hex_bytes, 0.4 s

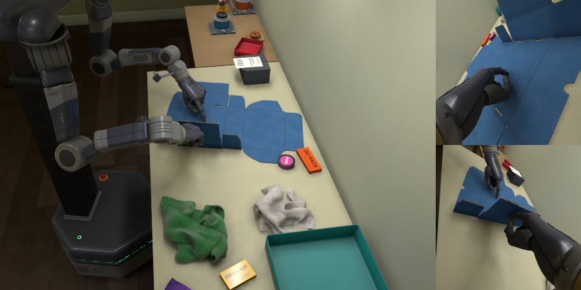R -95 950 971, 6 99 9, 52 -10 85, 0, tips 32 78 94, 29 113 120, 5 40 64, -10 38 59, -22 38 54. L -91 1030 1262, 5 100 -6, -77 8 63, 0, tips 33 -78 95, 29 -113 120, 6 -40 64, -10 -38 59, -22 -37 54. Base. Camera 1034, 0 69 72, 100 0 0

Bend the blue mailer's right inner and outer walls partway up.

6FD62C52B82B807802FF78008008007EF7DC80C8008008008008008008008008008228017DC800800800FFF8008008007F482C808800800800800800800800800800800800800
